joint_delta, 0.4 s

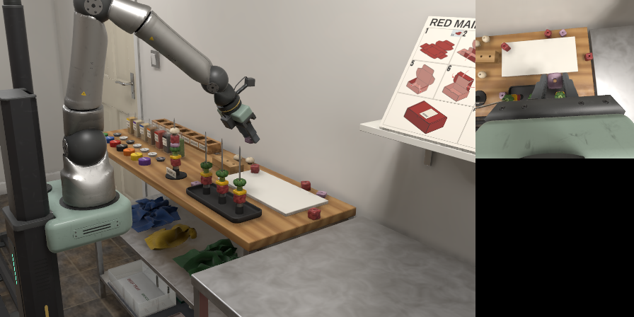R joints 91 8 67 127 24 19 -47, 485 -168 1117, 58 0 -82, 0 -100 0, 30. Torso joints 578. Base. Camera -403 -1340 1532, 55 77 -31, 81 -58 0

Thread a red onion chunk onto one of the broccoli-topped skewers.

R636341507544809641197498 B500500500
